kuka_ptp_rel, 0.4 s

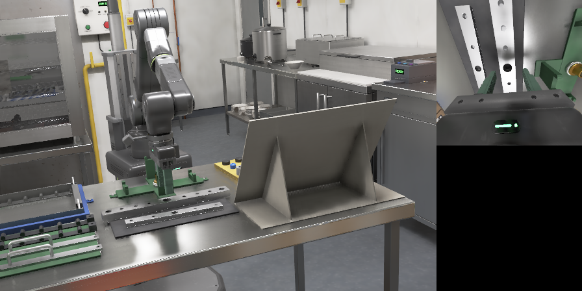R joints 12 50 67 0 64 -92, 630 -184 68, -1 1 -100, -99 16 1, 58. Torso joints 470. Base. Camera 1858 -686 524, -85 47 -26, 50 86 -8

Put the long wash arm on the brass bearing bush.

PTP_REL {A1 0.01, A2 1.44, A3 -0.27, A4 0.00, A5 -1.17, A6 -0.01}
